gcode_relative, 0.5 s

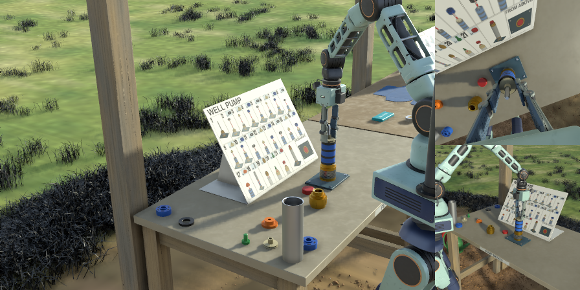R 544 -74 982, 2 2 -100, 22 -98 -1, 41. Base. Camera -872 1195 1656, 81 -46 -35, -51 -86 -4

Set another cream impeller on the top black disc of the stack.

G91 G1 X0.0 Y0.0 Z0.0 A0.0 B0.0 C-0.5 S56.8
